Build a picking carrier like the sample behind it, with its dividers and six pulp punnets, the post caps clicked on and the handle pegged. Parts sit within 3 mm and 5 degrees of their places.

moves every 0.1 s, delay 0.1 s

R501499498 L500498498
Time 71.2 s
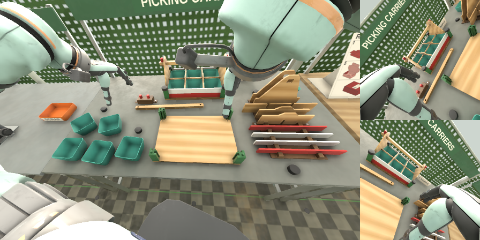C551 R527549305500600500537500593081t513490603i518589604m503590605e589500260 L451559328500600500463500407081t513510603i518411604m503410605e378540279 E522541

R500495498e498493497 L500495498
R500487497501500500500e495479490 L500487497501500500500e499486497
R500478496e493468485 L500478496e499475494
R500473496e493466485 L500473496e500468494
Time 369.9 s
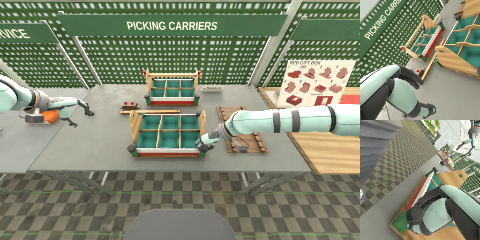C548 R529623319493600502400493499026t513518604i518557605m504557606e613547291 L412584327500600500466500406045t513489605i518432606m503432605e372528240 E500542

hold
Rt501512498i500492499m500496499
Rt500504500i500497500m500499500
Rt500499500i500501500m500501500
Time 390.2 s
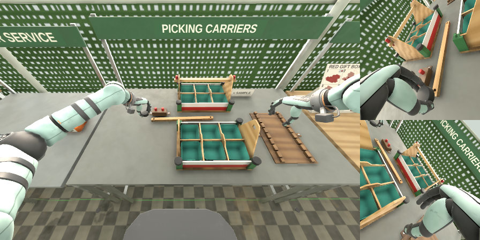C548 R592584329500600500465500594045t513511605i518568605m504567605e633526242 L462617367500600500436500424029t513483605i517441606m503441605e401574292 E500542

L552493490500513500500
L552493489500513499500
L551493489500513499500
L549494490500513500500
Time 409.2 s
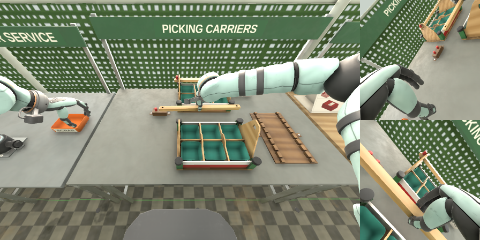C548 R528597357506600502496498600015t514525605i518553606m504553605e591528302 L412585327500600500467500406044t513489604i518433605m503432605e372528240 E500542

R532470467499500497500e530474475
R532469467499501497500
R532469467499501497500
R531472468499500497500
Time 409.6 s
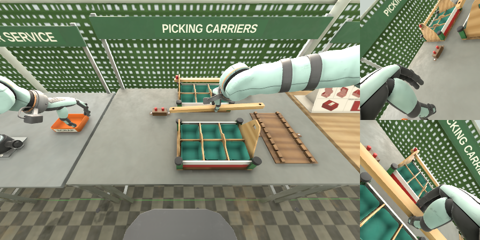C548 R542584343510599502496498600015t514525605i518553606m504553605e605517289 L411584327500600500467500406044t513489604i518433605m503432605e372528240 E500542

R527483472
R522497478499500498500
R514515487
R507528494
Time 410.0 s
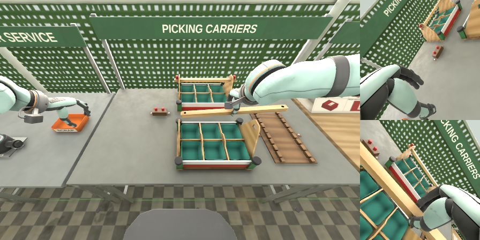C548 R551583334512599502496499600015t514525605i518553606m504553605e613517282 L411584327500600500467500406044t513489604i518433605m503432605e372528241 E500542

R502527498
R501520499
R501510498
hold
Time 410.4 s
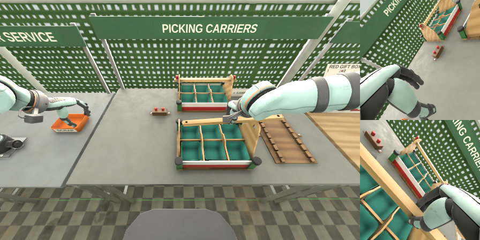C548 R552593333513599501496499600015t514525605i518553606m504553605e613521284 L411584327500600500467500406044t513489604i518433605m503432605e372528240 E500542

R500498498
hold
hold
hold
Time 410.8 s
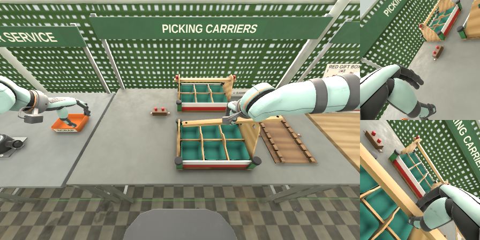C548 R552593333513599501496499600015t514525605i518553606m504553605e613521284 L411584327500600500467500406044t513489604i518433605m503432605e372528240 E500542

R499503499
R498507499501499499500
R496506499
R494503499
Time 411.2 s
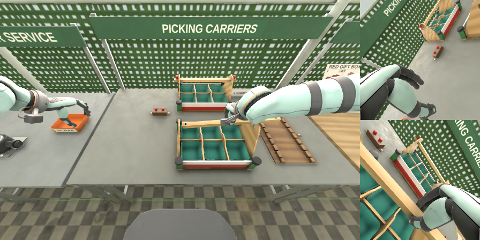C548 R551595333514599502495499600015t514525605i518553606m504553605e611522286 L411584327500600500467500406044t513489604i518433605m503432605e372528240 E500542

R492501499
R492500499
R493499499
R494499499
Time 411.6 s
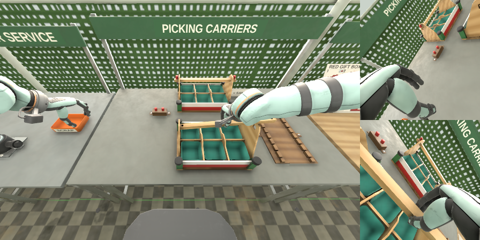C548 R547596333514599502495499600015t514525605i518553606m504553605e609523289 L411584327500600500467500406044t513489604i518433605m503432605e372528240 E500542

hold
hold
hold
R495499499e492497505
